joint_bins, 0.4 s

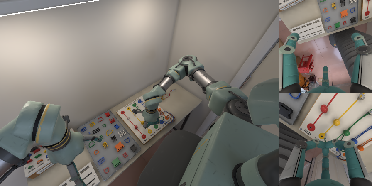R joints 81 47 -103 131 -136 95 -32, 357 -195 844, 0 0 -100, 0 -100 0, 0, tips 0 -7 134, 7 4 134, -6 4 134. L joints 111 42 -93 120 -108 112 -48, 405 171 1070, 0 0 -100, 0 -100 0, 142, tips 0 82 147, 71 -41 147, -71 -41 147. Torso joints 366. Base. Camera 159 149 1537, 43 -54 -73, -78 -62 -1

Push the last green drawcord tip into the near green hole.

123 132 123 128 122 122 123 0 128 128 128 128 128 128 128 128 128 128 128 128 128 128 128 128 255 128 128 128 128 128 128 128 128 128 128 128 128 128
